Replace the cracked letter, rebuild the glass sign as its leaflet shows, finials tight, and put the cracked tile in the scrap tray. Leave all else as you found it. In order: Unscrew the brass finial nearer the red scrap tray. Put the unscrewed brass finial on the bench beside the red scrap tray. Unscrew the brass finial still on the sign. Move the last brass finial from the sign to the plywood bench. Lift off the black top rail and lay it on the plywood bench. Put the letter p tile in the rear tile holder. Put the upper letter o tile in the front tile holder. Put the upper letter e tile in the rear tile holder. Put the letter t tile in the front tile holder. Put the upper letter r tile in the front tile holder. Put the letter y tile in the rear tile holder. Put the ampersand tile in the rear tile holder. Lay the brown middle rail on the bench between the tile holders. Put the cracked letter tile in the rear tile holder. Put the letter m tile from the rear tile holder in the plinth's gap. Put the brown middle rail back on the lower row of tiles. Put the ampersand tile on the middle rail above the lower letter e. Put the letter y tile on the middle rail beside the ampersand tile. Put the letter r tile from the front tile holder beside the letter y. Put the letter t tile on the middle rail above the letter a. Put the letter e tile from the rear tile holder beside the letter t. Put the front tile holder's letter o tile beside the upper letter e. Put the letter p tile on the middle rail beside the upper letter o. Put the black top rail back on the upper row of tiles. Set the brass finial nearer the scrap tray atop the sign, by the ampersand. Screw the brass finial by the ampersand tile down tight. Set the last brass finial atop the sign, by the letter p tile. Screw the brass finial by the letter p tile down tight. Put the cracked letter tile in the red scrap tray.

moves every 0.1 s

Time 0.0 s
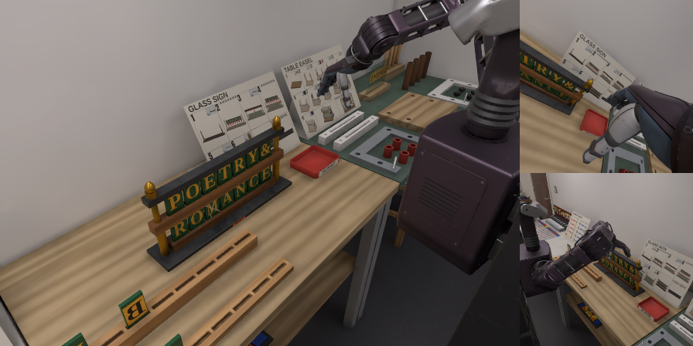C536 R548596469500600500442500582081t513490603i518589604m503589605r489590602l476588586e627540463

R499500499
R499498499
R500492499e501493500
R500484498e501484500
R499478498e500478500
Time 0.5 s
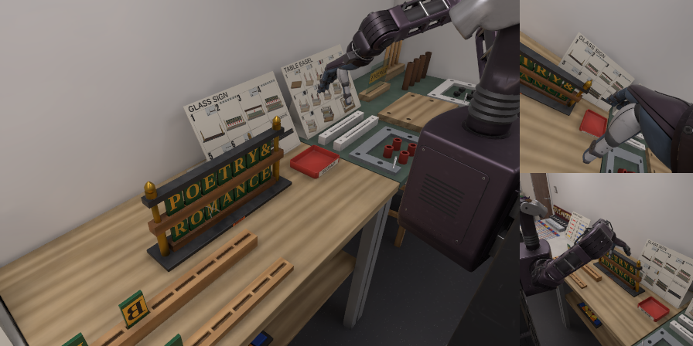C536 R548593469500600500442500582081t513490603i518589604m503589605r489590602l476588586e627537463

R499473498e501477499
R499473499e501478499
R500476499e501479500
R500479499e501479500
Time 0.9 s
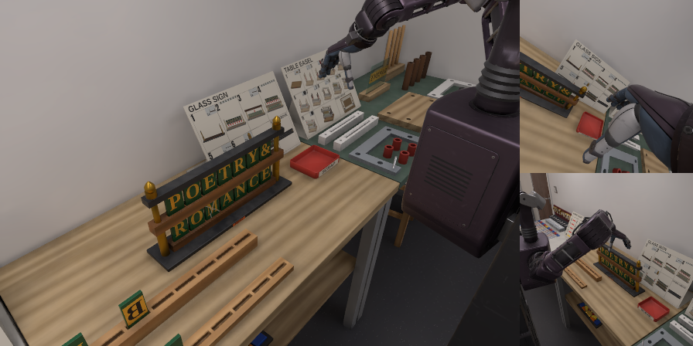C536 R548582469500600500442500582081t513490603i518589604m503589605r489590602l476588586e627528463

R499479499e500478500
R499478499e500478500
R499477499e500478500
R499479498e501479500
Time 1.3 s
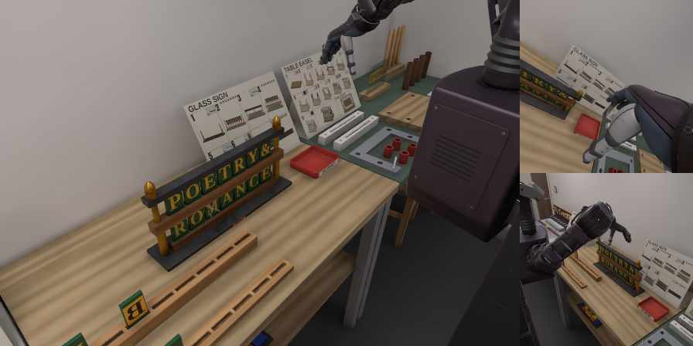C536 R547573469500600500442500582081t513490603i518589604m503589605r489590602l476588586e627518462

R500480498e501480500
R500480499e500480501
R499485499e499481502
R499493499e499489502
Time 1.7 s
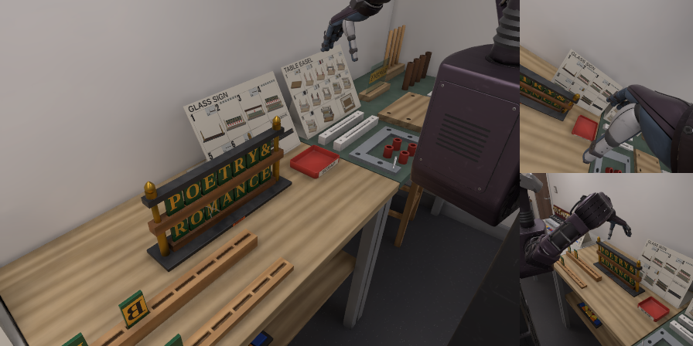C536 R548566469500600500442500582081t513490603i518589604m503589605r489590602l476588586e627510463

hold
hold
hold
hold
hold
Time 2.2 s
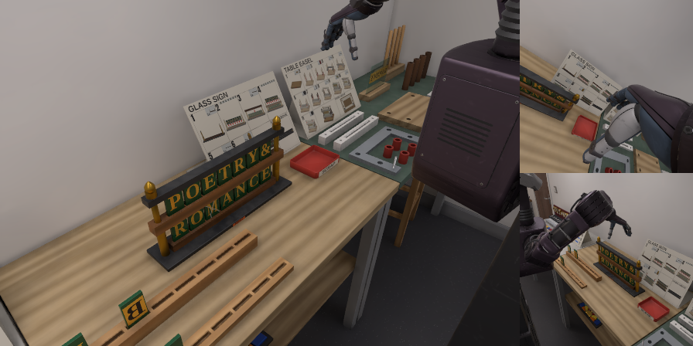C536 R548565469500600500442500582081t513490603i518589604m503589605r489590602l476588586e627509463

R499499498 B501502502
B504511509
B508523518
B512535528
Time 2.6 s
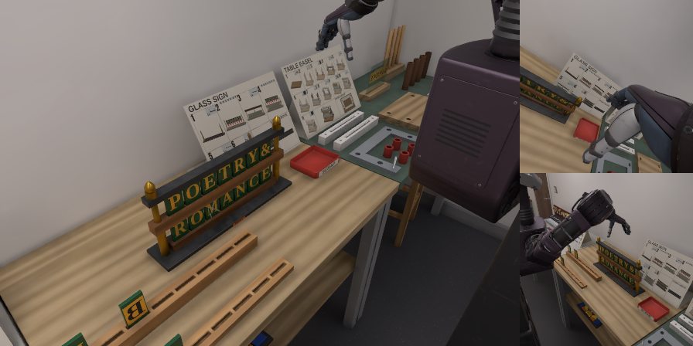C536 R542565467499600500440500580081t513490603i518589604m503589605r489590602l476588586e619509462

B516545537
B518552542
B519557546
B518557547
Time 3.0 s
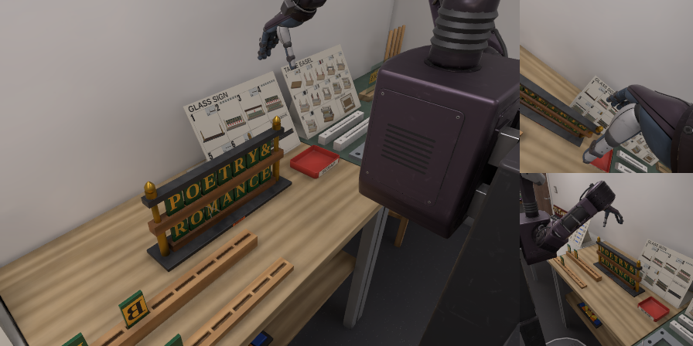C536 R504566451500600500431500572081t513490603i518589604m503589605r489590602l476588586e584509457

B518555545
B517551542
B515544535
B511532526
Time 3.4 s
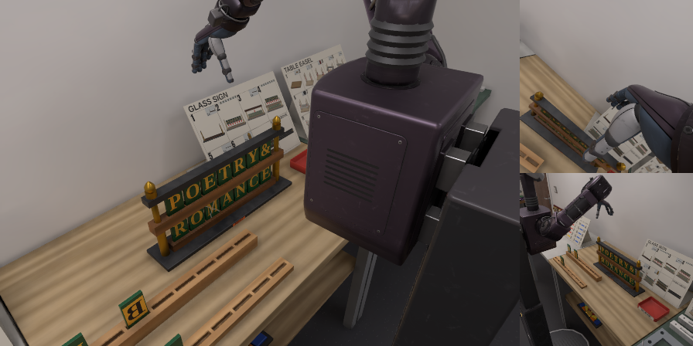C536 R472565432500600500422500563081t513490603i518589604m503589605r489590602l476588586e551509448

B507521517
B503508507
hold
hold
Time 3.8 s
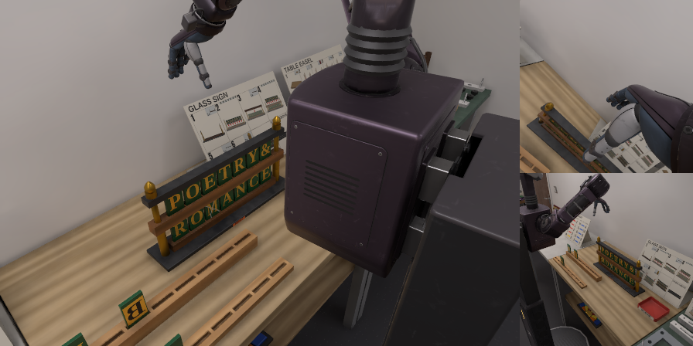C536 R465565426500600500420500560081t513490603i518589604m503589605r489590602l476588586e543509445

hold
hold
hold
hold
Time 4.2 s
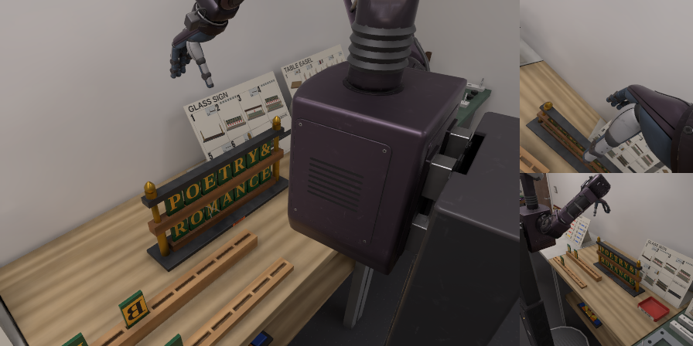C536 R465565426500600500420500560081t513490603i518589604m503589605r489590602l476588586e543509445

hold
hold
hold
Ri501500500r500493501l500499501
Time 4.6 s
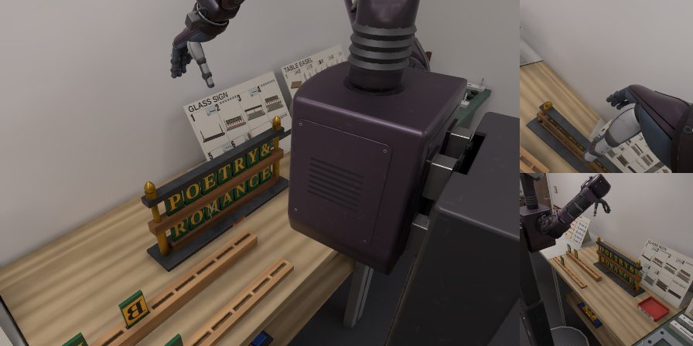C536 R466565427500600500420500560081t513490603i518589604m503589605r489590602l476588586e543509445

Rm501500500r500468497l501483506
Ri502500500m502500500r501447475l505456499
Rr502454458l506447476
Rr502476461l504464460
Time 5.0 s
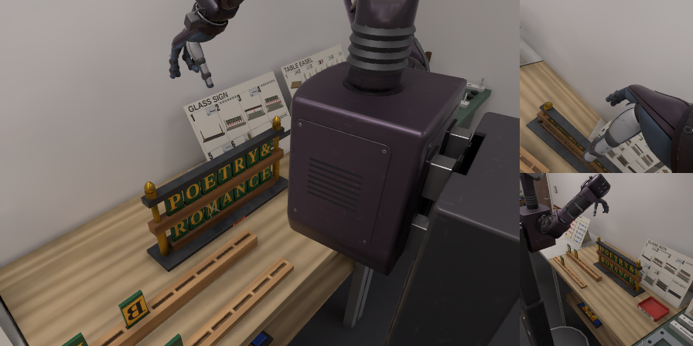C536 R465565427500600500420500560081t513490603i520589604m505589605r491538580l481545585e543509445

Rr501495479l502487468
Rr500500491l500500485
Rr500500495l500501495
R503502504500502500500t500511501i500486501m500488500l500501497
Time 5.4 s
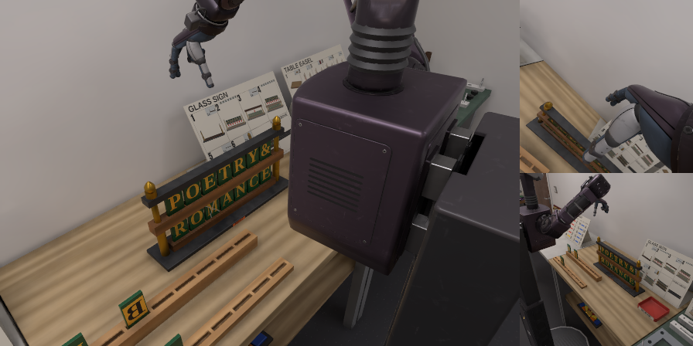C536 R465565427500600500420500560081t513489603i520589604m505589605r491533557l482532552e543509445

R511507515500506500500t500512501
R519515527500512500500t500513501i500488500m500488500
R525522536500518500500i500499500m500498500
R528528540500524500500t501526498i499489500m500488499r500501498l500500498e518515511
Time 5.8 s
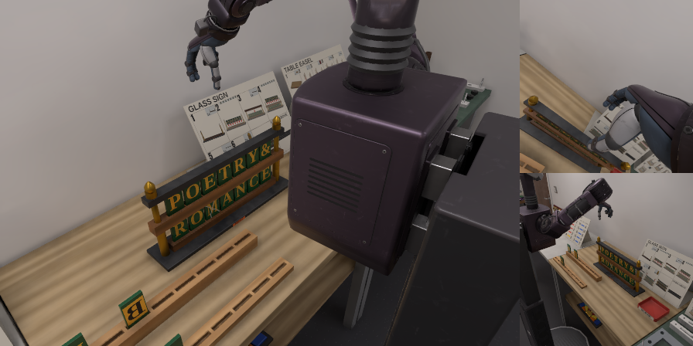C536 R472571437500600499430500572060t513503605i520575605m505577605r492533556l482533550e549514449

R529531542501527499500t500508500i500495500m500496500r500501500l500500499e515515510
R528531541501530499500t502526496i499485499m500485498r500501498l500500498e511516510
R528532541501531499500t500488500i501505500m500503500r500500501l500500501e508516509
R528533542501533500500e504509505
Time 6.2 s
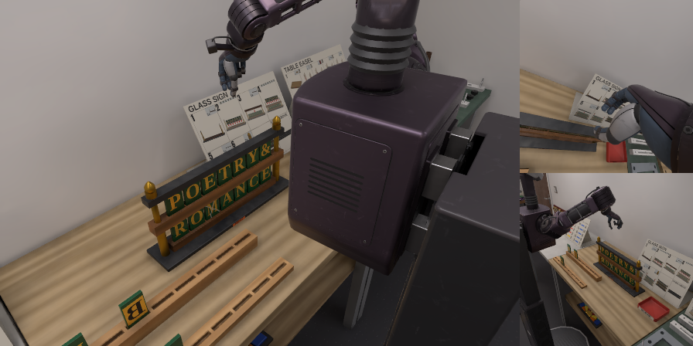C536 R484584454500600499464501593030t514523604i519564605m505566604r492534554l482533549e554520453

R529533542501533500500e502509505
R528532541501533500500t499492500e501513507
R528533541501532499500e500518509
R529534542500530499500e501521509
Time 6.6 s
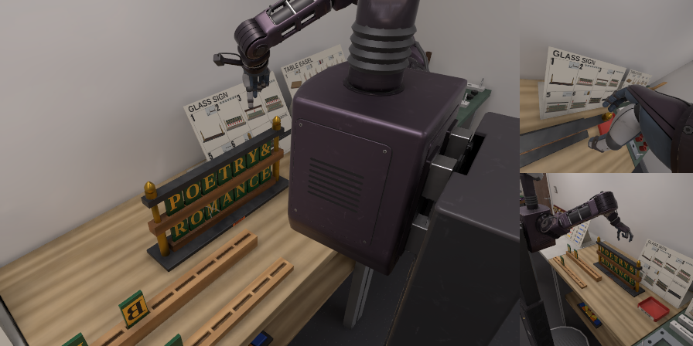C536 R496598472500600499510501600056t513505605i520573606m505573605r492534555l482533550e555526456

R527533542500527500500e503524510
R526531539501524500500e504524509
R524526533501518499500e504521507
R519520525501513499500
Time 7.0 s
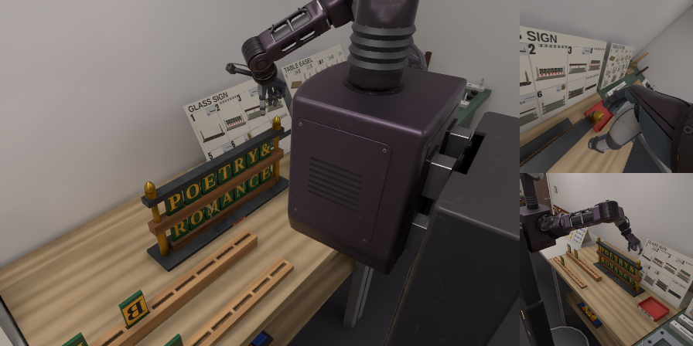C536 R506611488500600499542501591056t512505605i520573606m505573605r492534555l482533550e556535460

R512514517501508500500
R507508509e504511503
R503502503501501500500e504508502
hold
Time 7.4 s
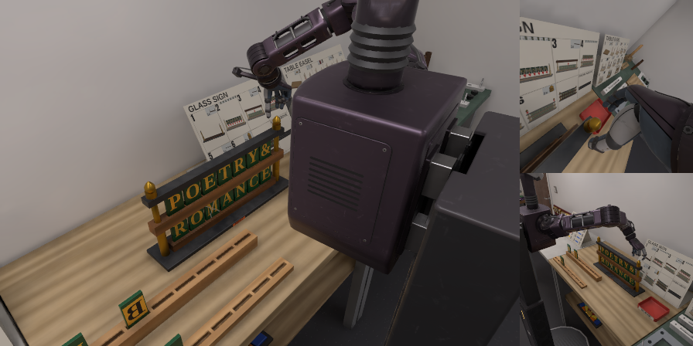C536 R510615494500600499548500587056t512505605i520573606m505573605r492534555l482533550e557539461

hold
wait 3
R499499498
R499499497
hold
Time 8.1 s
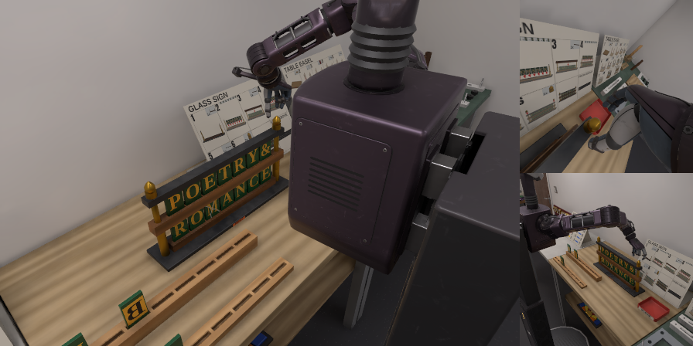C536 R510615493501600500548500587056t512505605i520573606m505573605r492534555l482533550e557539461

hold
hold
R503502501500501500500t500505500i500496500m500495500
R505505502500501501500
R505510502i500496500m500495500
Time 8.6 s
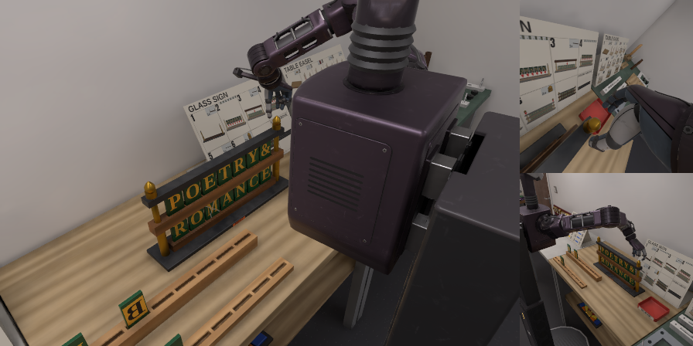C536 R511616494500600500549500587050t513508605i520570606m505570605r492534555l482533550e558540461

R502515500t500504500i500495500m500495500
R500517499t500504500m500495500
R499518498t500504500i500495500m500495500
R499517498t500504500i500495500m500495500
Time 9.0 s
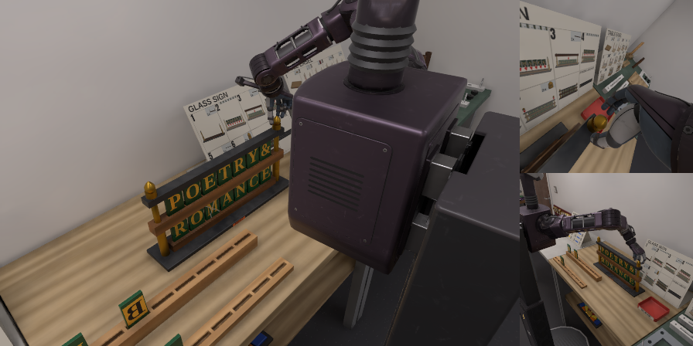C536 R511622494500600500549500587040t513512605i520565606m505564605r492534555l482533550e557543462

R500516499t500504500i500494500m500495500
R501510499t500504500i500494500m500495500
Rt500504500i500494500m500496500
Rt500505500i500494500m500495500
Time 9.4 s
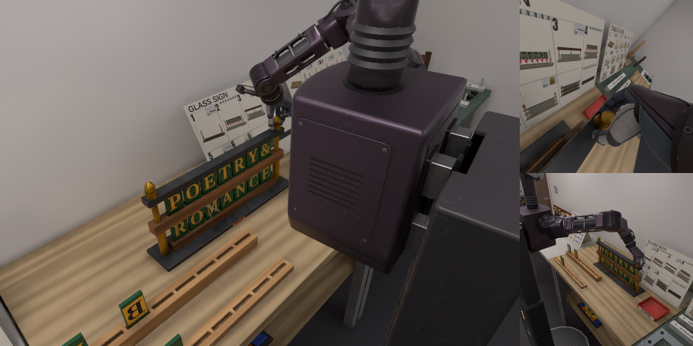C536 R511627494500600500549500587029t513517605i520558606m505559605r492534555l482533550e555545462

Rt500505500i500494500m500501500
Rt500505500i500499500m500501500
R499500498t500505500
Rt500505500i499500499
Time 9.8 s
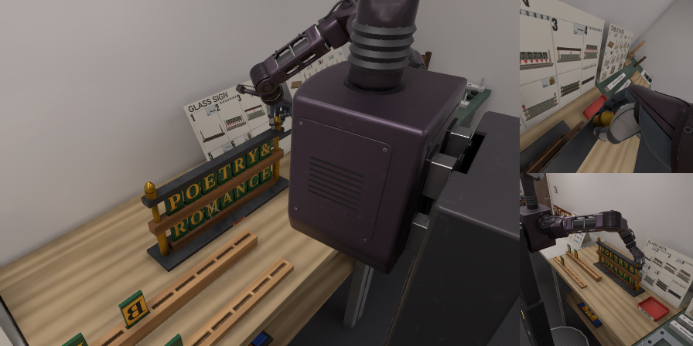C536 R511627494500600500549500587023t513522605i521557606m505559605r492534555l482533550e555545462

Rt500505500
Rt500506498i499493498m500496499
Rt502517494i499486497m500490497r500500498l501500498
Rt503528487i498481494m499485494
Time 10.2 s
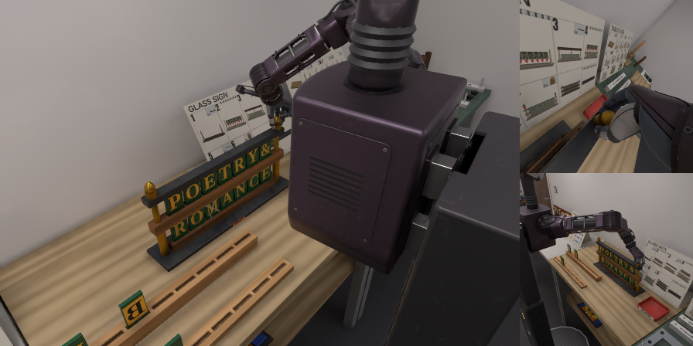C536 R511627494500600500549500587019t512524604i521555606m505557605r492534555l482533549e555545462

Rt504530486i497481494m499485494r500500497
Rt504531486m500485494l501500498
R500499498500493500500t505530486r500500498
R500499498500480500500r500500498l500500498e523510500
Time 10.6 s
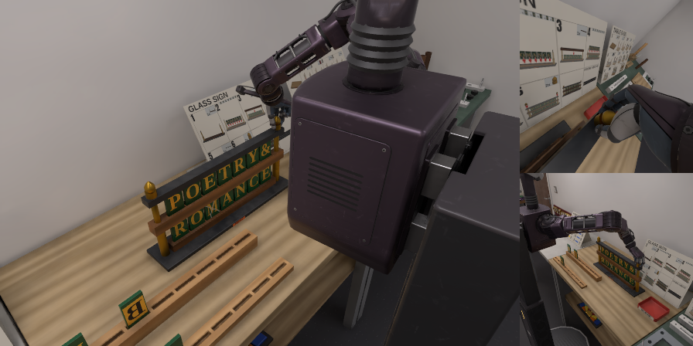C536 R511627494500600500543500590017t512526604i521554606m505557605r492534552l483533547e556545462

R500499498500470500500r500500498l500500498e537519499
R500499499500466500500e544521496
R500498499500466500500r500500498l500500498e540521494
R500498499500466500500e538520492
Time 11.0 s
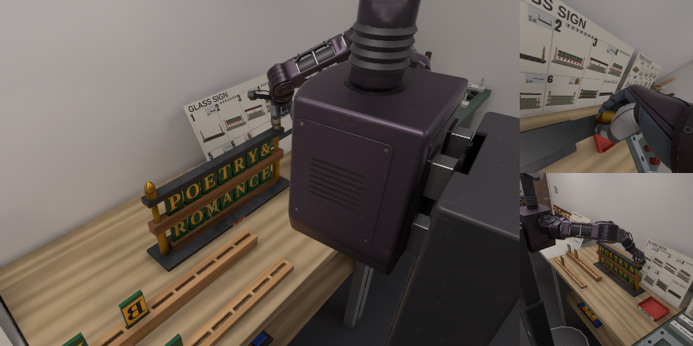C536 R511627494501600499498501600017t513526604i521554606m505557605r492534550l482533545e571553461

R499499499500466501500e536517491
R499498499500466501500r500501498l500501499
R499498500500467501500
R499498500500467500500
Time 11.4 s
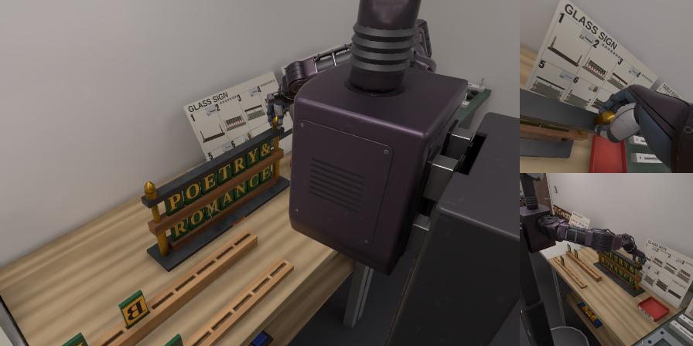C536 R512627494500600499452501588017t513525604i521554606m505556605r492534548l482534543e583558457

R499498499501466500500
R498499499500466500500
R498499499500466500500r499501499l500501499
R498499499500466500500
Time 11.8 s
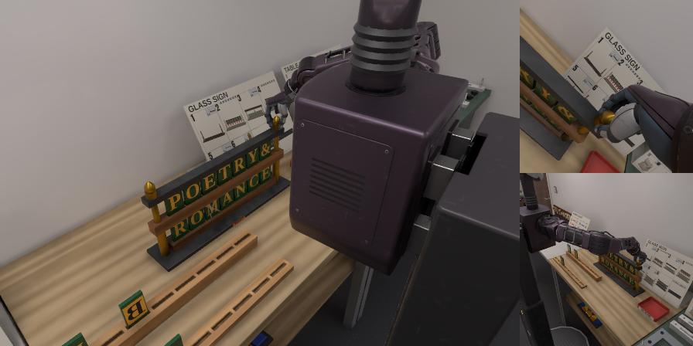C536 R512627494501600500417501556017t513525604i521554606m505556605r492535547l482535543e587559455

R498499499500466500500
R498499499500466500500
R498499499500466500500
R498498499499466500500
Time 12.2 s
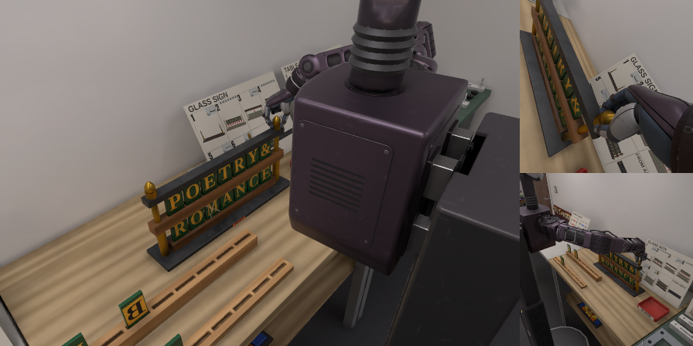C536 R512627494501600501401501512017t514525604i521554606m505556605r491535547l482535543e585559456

R497498499499466500500
R497498499499465501500
R497498498500466501500
R497498498500466500500
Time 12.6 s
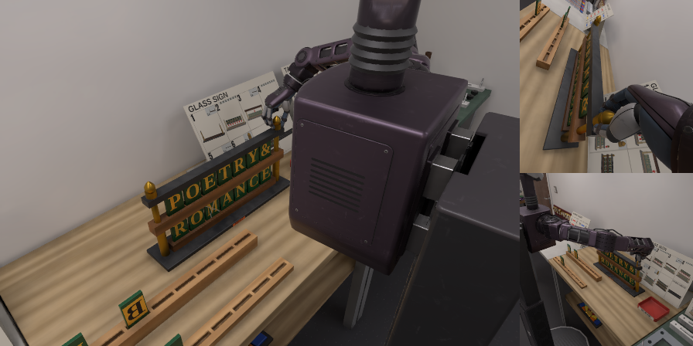C536 R512627494500600501406500466017t515525604i521554606m505555605r491535547l482535543e577560459

R497498498499466499500t500531485m500487494r500501500e465503509
R497498497499465499500
R497498497499472500500
hold
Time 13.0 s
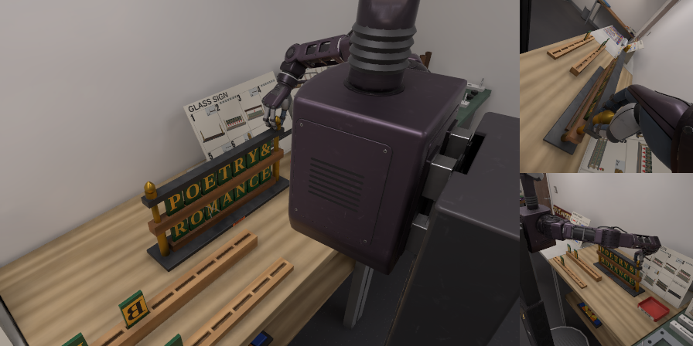C536 R512627495500600500428500431017t515525604i521554606m505555605r491536547l482535543e564562462

R497498497500496500500
Rt499531485
hold
Rt499524491i497487496m500490496
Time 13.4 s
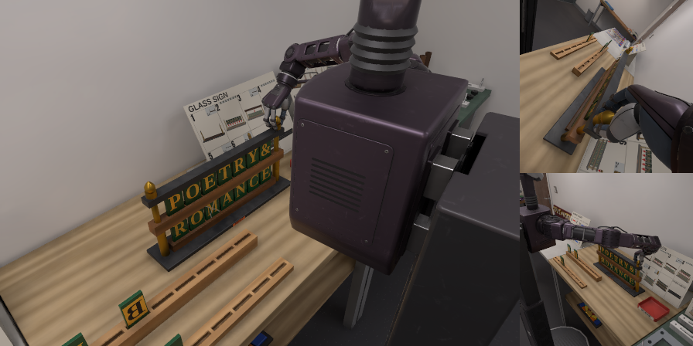C536 R512627495500600501429500430017t515525604i521554606m505555605r491536547l482535543e563562462

Rt500508498i499495499m500497499
Rt501499500i500501500m500501500
Rt500497500i500503500m500503500
Rt500496500i500505500m500505500
Rt498492499i499510499m500509500r500498502l500499503
